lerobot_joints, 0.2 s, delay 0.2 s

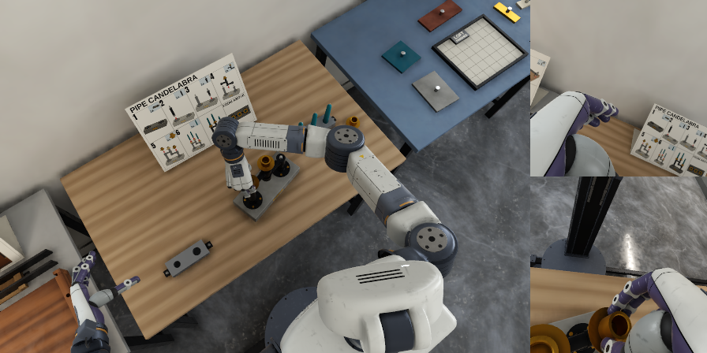R joints 69 14 -78 60 95 -101 -100, 534 -74 244, 5 -20 -98, -86 48 -14, 23, tips 15 27 124, 23 65 125, 7 65 125, -10 43 56, -22 41 51. L joints -1 49 38 130 76 -76 66, 459 342 531, 39 -76 -52, -89 -45 0, 96, tips 15 12 123, 21 -106 124, 4 -106 125, -13 -107 122, -28 -104 102. Torso joints 910. Base. Camera 147 131 1435, 29 -20 -93, -60 -80 -2
{"right_j1.pos": 69.3, "right_j2.pos": 13.7, "right_j3.pos": -77.7, "right_j4.pos": 60.5, "right_j5.pos": 95.3, "right_j6.pos": -100.7, "right_j7.pos": -100.4, "right_grip.pos": 24, "right_thumb_x.pos": 14.9, "right_thumb_y.pos": 26.8, "right_thumb_z.pos": 124.2, "right_index_x.pos": 23.2, "right_index_y.pos": 64.6, "right_index_z.pos": 125.3, "right_middle_x.pos": 6.5, "right_middle_y.pos": 64.7, "right_middle_z.pos": 125.1, "right_ring_x.pos": -10.0, "right_ring_y.pos": 43.1, "right_ring_z.pos": 55.7, "right_little_x.pos": -21.8, "right_little_y.pos": 41.4, "right_little_z.pos": 51.1, "left_j1.pos": -0.6, "left_j2.pos": 49.0, "left_j3.pos": 38.5, "left_j4.pos": 130.4, "left_j5.pos": 76.2, "left_j6.pos": -75.8, "left_j7.pos": 66.5, "left_grip.pos": 100, "left_thumb_x.pos": 15.0, "left_thumb_y.pos": 12.0, "left_thumb_z.pos": 123.1, "left_index_x.pos": 21.1, "left_index_y.pos": -105.7, "left_index_z.pos": 124.2, "left_middle_x.pos": 4.0, "left_middle_y.pos": -106.2, "left_middle_z.pos": 125.3, "left_ring_x.pos": -12.6, "left_ring_y.pos": -106.9, "left_ring_z.pos": 121.5, "left_little_x.pos": -28.1, "left_little_y.pos": -104.4, "left_little_z.pos": 102.2, "t1.pos": 909.8, "forward.pos": 0.0, "left.pos": 0.0, "turn_left.pos": 0.0}

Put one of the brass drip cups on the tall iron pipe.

{"right_j1.pos": 67.5, "right_j2.pos": 15.1, "right_j3.pos": -73.8, "right_j4.pos": 56.2, "right_j5.pos": 100.9, "right_j6.pos": -101.2, "right_j7.pos": -108.4, "right_grip.pos": 8, "right_thumb_x.pos": 16.9, "right_thumb_y.pos": 44.9, "right_thumb_z.pos": 119.1, "right_index_x.pos": 22.0, "right_index_y.pos": 54.8, "right_index_z.pos": 122.5, "right_middle_x.pos": 6.4, "right_middle_y.pos": 56.2, "right_middle_z.pos": 121.9, "right_ring_x.pos": -10.1, "right_ring_y.pos": 43.4, "right_ring_z.pos": 55.4, "right_little_x.pos": -21.4, "right_little_y.pos": 41.4, "right_little_z.pos": 51.1, "left_j1.pos": -0.6, "left_j2.pos": 49.0, "left_j3.pos": 38.5, "left_j4.pos": 130.4, "left_j5.pos": 76.2, "left_j6.pos": -75.8, "left_j7.pos": 66.4, "left_grip.pos": 100, "left_thumb_x.pos": 15.0, "left_thumb_y.pos": 12.0, "left_thumb_z.pos": 123.1, "left_index_x.pos": 21.1, "left_index_y.pos": -105.6, "left_index_z.pos": 124.2, "left_middle_x.pos": 4.0, "left_middle_y.pos": -106.2, "left_middle_z.pos": 125.3, "left_ring_x.pos": -12.6, "left_ring_y.pos": -106.9, "left_ring_z.pos": 121.5, "left_little_x.pos": -28.2, "left_little_y.pos": -104.4, "left_little_z.pos": 102.2, "t1.pos": 909.7, "forward.pos": 0.0, "left.pos": 0.1, "turn_left.pos": 0.0}
